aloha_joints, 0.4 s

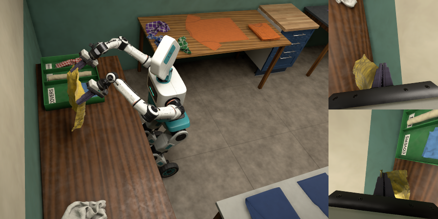R joints 124 27 -88 74 76 -80 -41, 663 -159 415, 79 -1 -62, -62 1 -79, 2. L joints 124 23 -88 72 76 -80 -41, 665 132 417, 79 -1 -62, 62 0 79, 2. Torso joints 260. Base. Camera 690 1252 1606, -32 -59 -74, -93 34 12
[2.165, 0.407, -1.531, 1.257, 1.328, -1.399, -0.709, 0.02, 2.171, 0.470, -1.544, 1.297, 1.332, -1.399, -0.715, 0.01, 0.260, 0.000, 0.000, 0.000]

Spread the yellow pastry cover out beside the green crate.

[2.165, 0.407, -1.531, 1.257, 1.328, -1.399, -0.709, 0.01, 2.170, 0.471, -1.544, 1.299, 1.330, -1.397, -0.713, 0.00, 0.260, 0.000, 0.000, 0.000]
